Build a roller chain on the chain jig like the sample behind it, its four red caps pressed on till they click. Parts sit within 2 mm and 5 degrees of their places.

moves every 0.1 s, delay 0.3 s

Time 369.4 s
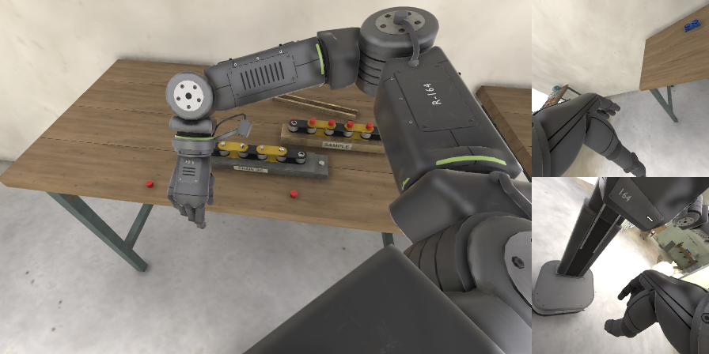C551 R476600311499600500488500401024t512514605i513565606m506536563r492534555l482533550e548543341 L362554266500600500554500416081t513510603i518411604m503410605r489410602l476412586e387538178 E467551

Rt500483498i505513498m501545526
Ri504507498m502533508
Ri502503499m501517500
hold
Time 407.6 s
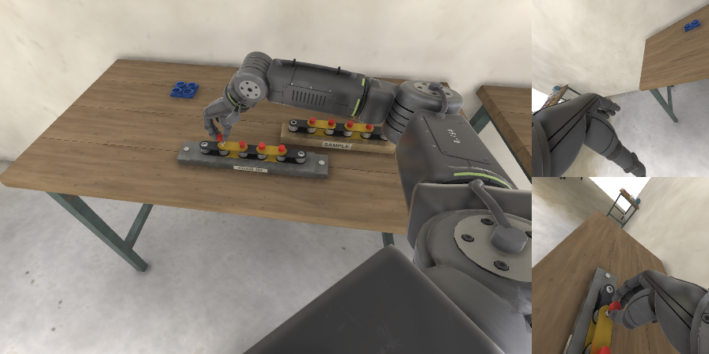C551 R476608371500600500411500545009t513529604i520552605m505550605r492536549l482535544e567566336 L362554266500600500554500416081t513510603i518411604m503410605r489410602l476412586e387537177 E467551

hold
hold
R500500499
hold
R500500499
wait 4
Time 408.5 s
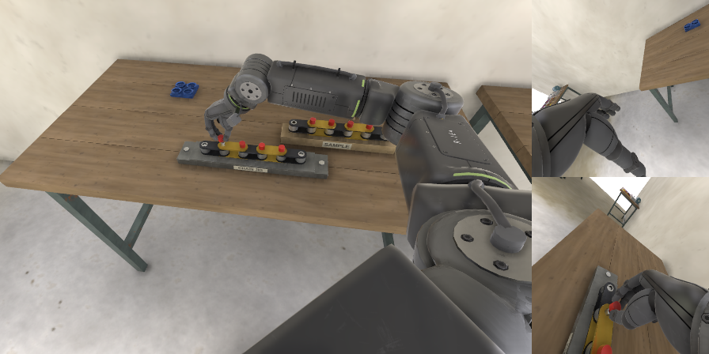C551 R475609371500600500411500545009t513529604i520552605m505550605r492536549l482535544e567566336 L362554266500600500554500416081t513510603i518411604m503410605r489410602l476412586e387537177 E467551

hold
R502501499500500502500
R504504499500500503500
R504506500500500503500
R503508500
R501508500
R501508499
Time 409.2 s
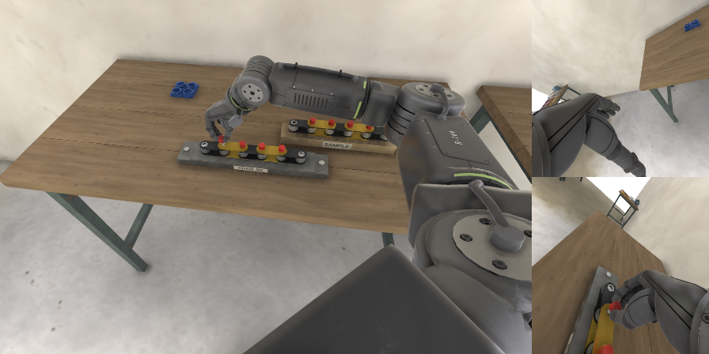C551 R476610371498600500411498545009t513529604i520552605m505550605r492536549l482535544e569567336 L362554266500600500554500416081t513510603i518411604m503410605r489410602l476412586e387537177 E467551

hold
hold
hold
R501501500t501506499i499496499
